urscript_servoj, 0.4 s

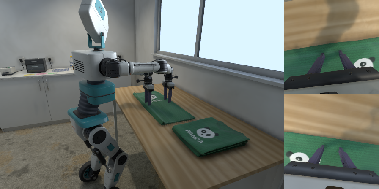R joints 89 21 -109 55 -79 74 -128, 600 -197 812, 0 0 -100, -34 -94 0, 63. L joints 70 -13 -81 65 66 -94 55, 424 -134 811, 0 0 -100, 35 94 0, 61. Torso joints 335. Base. Camera -437 -1062 1338, 61 71 -34, 76 -65 0
servoj([1.5599, 0.3731, -1.9012, 0.9642, -1.3819, 1.2916, -2.2274]) # right
rq_move(130) # right
servoj([1.2192, -0.2297, -1.4131, 1.1302, 1.1540, -1.6325, 0.9618]) # left
rq_move(133) # left
set_torso([0.335])
set_base([0.000, 0.000, 0.0000])

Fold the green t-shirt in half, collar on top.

servoj([1.5432, 0.3692, -1.9040, 0.9558, -1.3875, 1.2750, -2.2300]) # right
servoj([1.2189, -0.2276, -1.4431, 1.1216, 1.1654, -1.6023, 0.9626]) # left
set_base([0.000, 0.000, 0.0004])
